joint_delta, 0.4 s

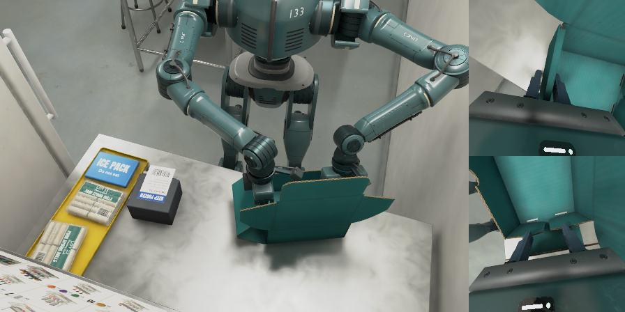R joints 88 3 -94 59 -87 83 -47, 540 28 101, -1 7 -100, 97 23 1, 59. L joints 100 48 -123 110 -118 59 86, 501 240 48, 39 8 -92, 23 -97 2, 23. Torso joints 444. Base. Camera 1072 44 1005, -59 -10 -80, -15 99 -1

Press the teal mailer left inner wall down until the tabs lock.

R514488506497508516509501 L499502500503496499503488 B500500500
